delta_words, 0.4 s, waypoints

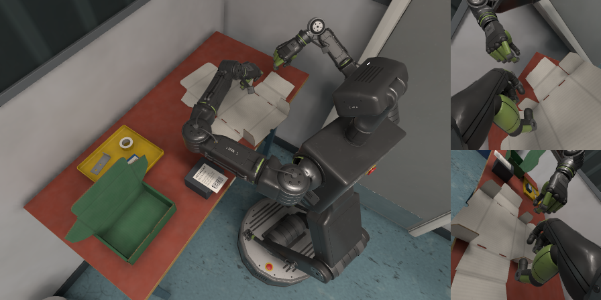R 271 916 972, -26 97 4, -79 -19 -58, 18, tips 17 24 106, 17 70 107, 6 44 75, -10 40 66, -21 39 60. L 135 914 874, 3 97 24, -78 18 -60, 17, tips 17 -24 106, 17 -69 108, 6 -44 74, -10 -40 66, -22 -39 59. Base. Camera 1969, 3 86 51, 100 -3 0

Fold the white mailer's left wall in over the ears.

R left 15 down 2 tipright 1 close 1t499500500i500500500m500500499r500500499l500500500 L left 15 down 4 tipright 1 open 1t500500500i500499500m500500500r500500500l500500500 B498498496
